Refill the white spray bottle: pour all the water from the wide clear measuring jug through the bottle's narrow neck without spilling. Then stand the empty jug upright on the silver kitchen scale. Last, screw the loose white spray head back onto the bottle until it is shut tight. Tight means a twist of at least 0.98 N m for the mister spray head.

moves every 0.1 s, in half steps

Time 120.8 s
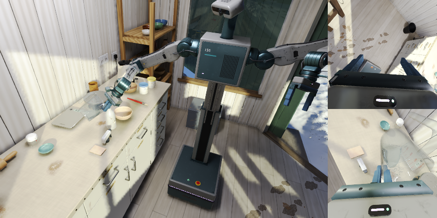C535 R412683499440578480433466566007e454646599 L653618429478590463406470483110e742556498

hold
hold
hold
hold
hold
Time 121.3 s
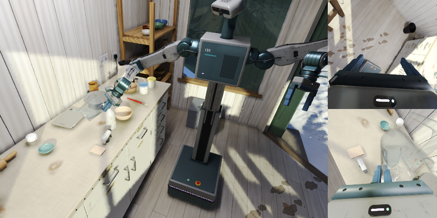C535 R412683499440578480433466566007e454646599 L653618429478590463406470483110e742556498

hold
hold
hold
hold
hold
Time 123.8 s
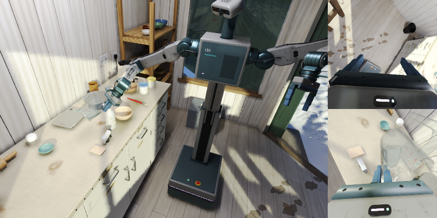C535 R412683499440578480433466566007e454646599 L653618429478590463406470483110e742556498

hold
hold
hold
hold
hold
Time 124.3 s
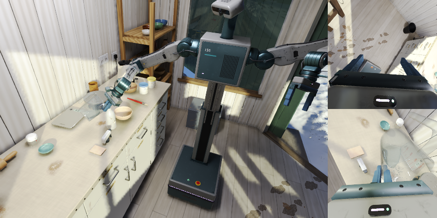C535 R412683499440578480433466566007e454646599 L653618429478590463406470483110e742556498

hold
R503494504498500504500
hold
R505494504496500505500
R505494504496500505500
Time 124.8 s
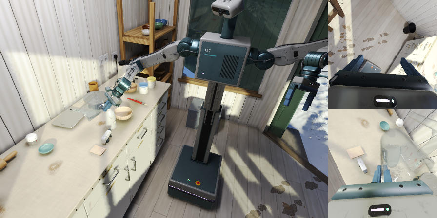C535 R412683499440577480434466567007e454645600 L653618429478590463406470483110e742556498

R505494504496498505500
R503494504497498505500
R502494505497498505500
R502494505497500505500
R502494505496500505500
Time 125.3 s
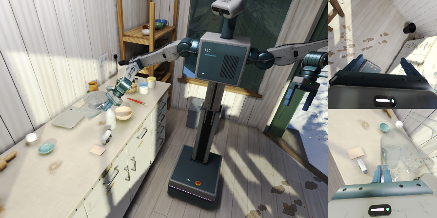C535 R412682499438575477434466567007e454643602 L653618429478590463406470483110e742556498

R503494504
R503494504496500505500
hold
R503494504497500505500
hold
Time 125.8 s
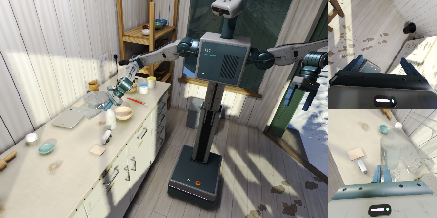C535 R412682499437574476435466568007e453642603 L653618429478590463406470483110e742556498

R503494504497500505500
hold
R503494504497500505500
hold
R504494502496500505500
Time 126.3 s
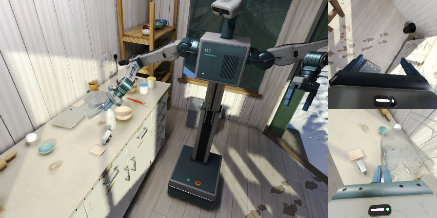C535 R413682499435572475435465568007e454641604 L653618429478590463406470483110e742556498

hold
R503494504
R503494504497500505500
hold
R503494504497500505500
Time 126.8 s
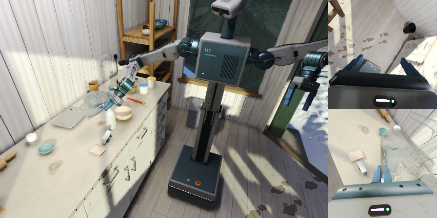C535 R413682499434570474436465569007e453641604 L653618429478590463406470483110e742556498

hold
R503494504497500505500
hold
R503494504496500505500
hold
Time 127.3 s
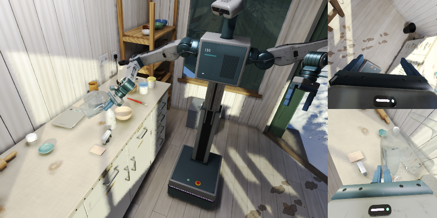C535 R413682500433569473437465569007e454640605 L653618429478590463406470483110e742556498

R503494504496500505500
hold
R504492502497500505500
R502492501497500505500
hold
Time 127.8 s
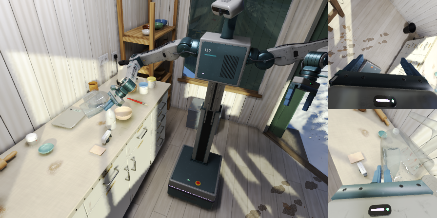C535 R413681500431567472437465570007e454640606 L653618429478590463406470483110e742556498

R503494504497500505500
hold
R505494504497500505500
R503494504496500505500
R503494504
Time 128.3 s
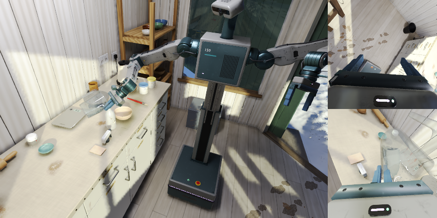C535 R413681500430565471438465570007e454640606 L653618429478590463406470483110e742556498

R503494504496500505500
hold
R503494504497500505500
hold
R503494504497500505500
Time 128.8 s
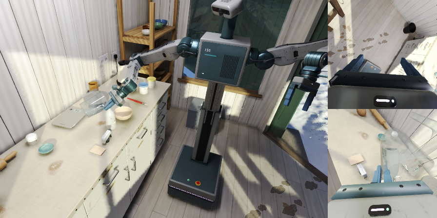C535 R413681500429563469439465571007e454639607 L653618429478590463406470483110e742556498

hold
R503494504497500505500
hold
R503494504496500505500
hold
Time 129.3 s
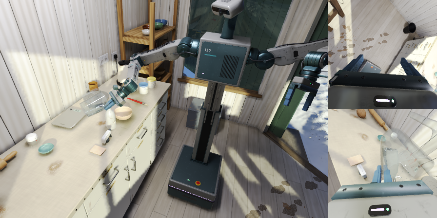C535 R414681500427561469440465571007e454639608 L653618429478590463406470483110e742556498

R503494504496500505500
hold
R504494502497500505500
R504494502497500505500
R505494504497500505500
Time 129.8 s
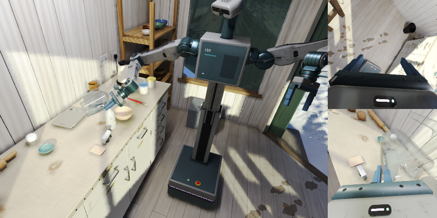C535 R414681500426559467440465572007e454639608 L653618429478590463406470483110e742556498

R503494504496500505500
R503494504496500505500
R503494504496500505500
R503494504497500505500
R505494504497500505500
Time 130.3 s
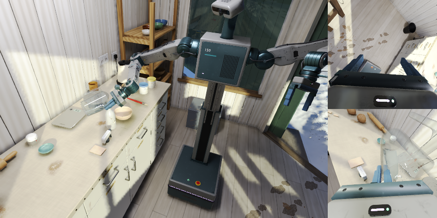C535 R414680500425556466441465573007e455639609 L653618429478590463406470483110e742556498

R503494504497500505500
hold
hold
R503496504
R503496504499500502500
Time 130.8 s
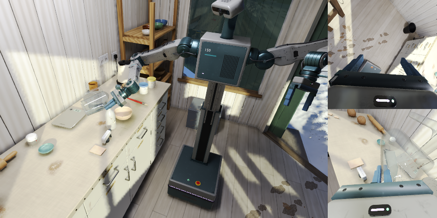C535 R414680500424555465442465573007e455639609 L653618429478590463406470483110e741556498

hold
hold
hold
R501496503498500504500
R503496504
